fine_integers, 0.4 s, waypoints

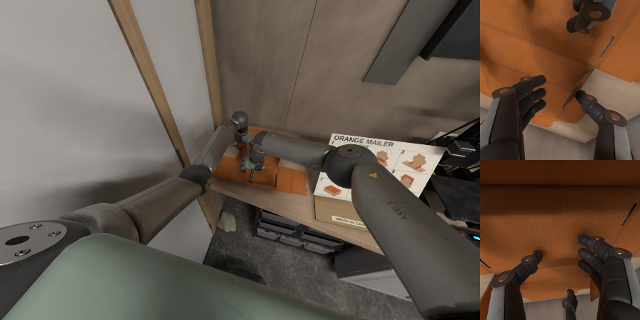R 647 95 25, 33 14 -93, -12 99 10, 57, tips 0 -37 145, 23 37 147, 0 37 146, -23 37 146. L 755 157 61, 24 -8 -97, -27 95 -14, 47, tips 0 34 145, 23 -31 147, 0 -31 147, -23 -31 147. Base. Camera 124 18 716, 62 17 -76, 26 -97 0
64672,9517,2509,-1485,27883,1760,5673,0,-3716,14490,2303,3716,14679,0,3727,14617,-2303,3733,14636,75537,15706,6098,-4246,28782,-1668,4729,0,3443,14526,2303,-3096,14671,0,-3056,14710,-2303,-3085,14672,0,0,0

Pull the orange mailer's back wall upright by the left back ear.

64474,9798,609,-1523,27894,1876,5367,0,-3410,14563,2303,3769,14848,0,3691,14624,-2303,3692,14635,75886,19493,4802,-877,28980,-112,4637,0,3328,14526,2303,-3061,14643,0,-3065,14703,-2303,-3094,14665,-15,3,-3
